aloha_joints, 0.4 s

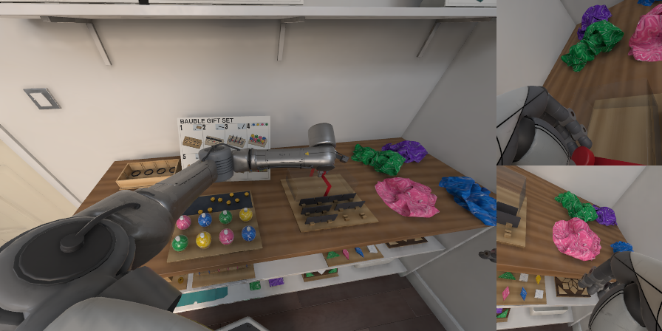R joints 51 108 -59 125 -106 45 -134, 478 -401 958, 0 0 -100, 100 0 0, 104, tips 9 -10 133, 25 112 135, 6 113 135, -11 113 131. L joints 66 27 -59 90 40 -74 55, 744 -6 903, 0 0 -100, -96 29 -1, 21, tips 15 -27 135, 26 -64 136, 7 -64 136, -11 -43 72. Torso joints 668. Base. Head 27 40. Camera 131 37 1377, 68 35 -64, 46 -89 0
[1.146, 0.476, -1.038, 1.565, 0.701, -1.300, 0.953, 0.20, 0.015, -0.027, 0.135, 0.026, -0.064, 0.136, 0.007, -0.064, 0.136, -0.011, -0.043, 0.072, 0.897, 1.880, -1.022, 2.181, -1.854, 0.787, -2.336, 1.00, 0.009, -0.010, 0.133, 0.025, 0.112, 0.135, 0.006, 0.113, 0.135, -0.011, 0.113, 0.131, 0.668, 0.000, 0.000, 0.000, 0.475, 0.695]

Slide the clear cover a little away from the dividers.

[1.148, 0.477, -1.037, 1.566, 0.704, -1.302, 0.953, 0.04, 0.017, -0.046, 0.130, 0.025, -0.058, 0.133, 0.007, -0.056, 0.132, -0.011, -0.043, 0.069, 0.896, 1.880, -1.022, 2.181, -1.853, 0.786, -2.337, 1.00, 0.009, -0.010, 0.133, 0.025, 0.112, 0.135, 0.007, 0.113, 0.135, -0.011, 0.113, 0.131, 0.668, 0.000, 0.000, 0.000, 0.474, 0.695]
